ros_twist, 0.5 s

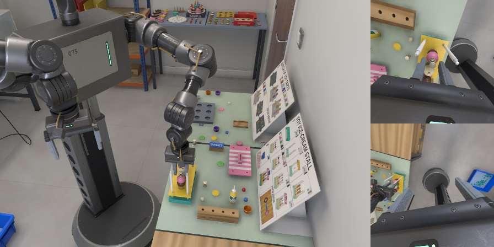R 415 -259 436, 0 0 -100, -47 -88 0, 110. L 510 66 138, 0 0 -100, -84 -54 0, 32. Base. Camera 1069 -507 1019, -53 58 -62, 74 67 -2

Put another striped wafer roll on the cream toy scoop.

right_twist: {linear: {x: 0.000, y: 0.000, z: 0.000}, angular: {x: 0.00, y: 0.00, z: 0.00}}
right_gripper: {position: 0.110}
left_twist: {linear: {x: -0.031, y: 0.052, z: 0.123}, angular: {x: 0.00, y: 0.00, z: 0.00}}
left_gripper: {position: 0.032}
cmd_vel: {linear: {x: 0.000, y: 0.000}, angular: {z: 0.000}}
